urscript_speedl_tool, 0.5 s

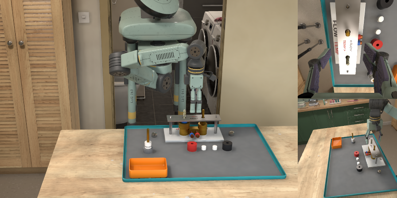R 190 729 1690, 0 100 0, 3 0 -100, 75. Base. Camera 879, 0 38 92, 100 0 0

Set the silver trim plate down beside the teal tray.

speedl(in_tool([0.000, 0.002, 0.042, 0.00, 0.00, 0.00]), a=5)
rq_move(95)
set_base([0.000, 0.000, 0.000])
